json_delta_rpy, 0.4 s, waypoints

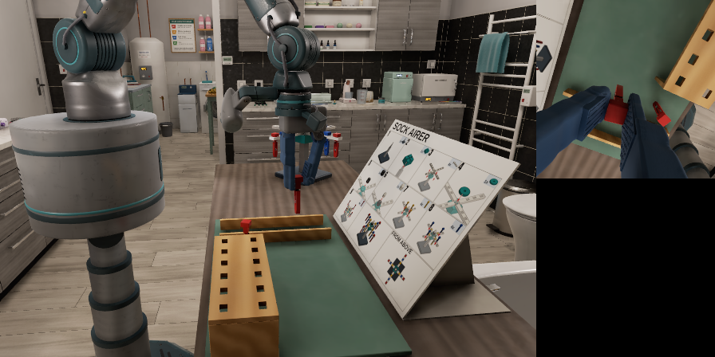R 338 -468 180, 0 -1 -100, -97 23 0, 18. Base. Camera -20 -1060 413, 43 85 -31, 89 -46 -1

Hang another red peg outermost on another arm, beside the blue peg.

{"arm": {"position": {"x": 59.3, "y": 127.3, "z": 40.8}, "rotation": {"roll": 0.8, "pitch": 0.4, "yaw": 5.7}, "grip": 0.01}, "base": {"forward": -0.1, "left": 0.0, "turn_left": 0.0}}
